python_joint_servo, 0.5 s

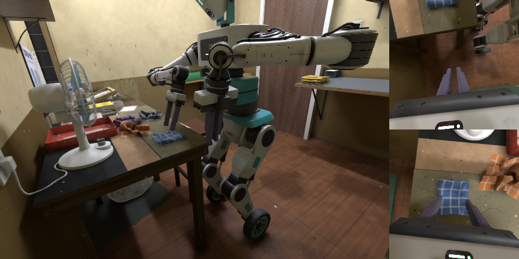R joints 63 24 -84 124 47 -101 97, 384 -51 814, 34 0 -94, -6 -100 -2, 74. L joints 75 74 -77 118 94 -83 -48, 383 296 872, 0 -19 -98, -100 0 0, 16. Torso joints 320. Base. Camera 714 744 1134, -47 -79 -38, -84 53 -6
right.servo_j([1.105, 0.412, -1.458, 2.157, 0.815, -1.766, 1.685])
right.gripper.move(0.074)
left.servo_j([1.309, 1.300, -1.338, 2.052, 1.646, -1.455, -0.833])
left.gripper.move(0.016)
torso.move(0.320)
base.move(0.000, 0.000, 0.000)

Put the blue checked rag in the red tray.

right.servo_j([1.097, 0.395, -1.526, 2.154, 0.722, -1.744, 1.685])
right.gripper.move(0.051)
left.servo_j([1.308, 1.300, -1.338, 2.051, 1.646, -1.454, -0.834])
